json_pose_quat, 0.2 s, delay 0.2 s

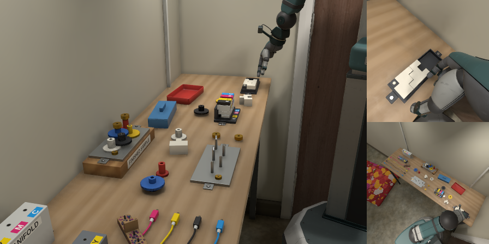R -20 -461 79, 47 -7 -88, -77 -52 -37, 43, tips 15 7 125, 15 87 126, 6 43 74. Base. Camera 1371 91 499, -76 -52 -40, -55 83 -3
{"arm": {"position": [-0.020, -0.461, 0.079], "rotation": [0.090, -0.842, 0.483, -0.225], "gripper": 0.043, "thumb": [0.015, 0.007, 0.125], "index": [0.015, 0.087, 0.126], "middle": [0.006, 0.043, 0.074]}, "base": [0.000, 0.000, 0.000]}

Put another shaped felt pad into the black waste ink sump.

{"arm": {"position": [-0.016, -0.454, 0.079], "rotation": [0.016, -0.911, 0.370, -0.184], "thumb": [0.015, 0.007, 0.124], "middle": [0.006, 0.044, 0.074]}}
